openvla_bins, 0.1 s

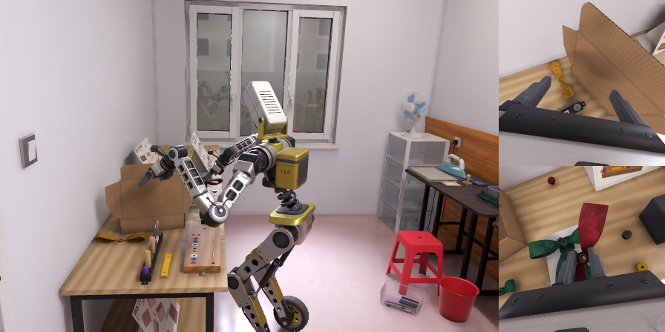R -251 75 2266, -69 69 21, 4 -26 96, 24. L -418 64 1705, -63 55 54, 54 -19 82, 110. Base. Camera 800, 3 -96 -26

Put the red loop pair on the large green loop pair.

127 132 127 128 124 128 0 128 128 128 128 128 128 255 128 128 128
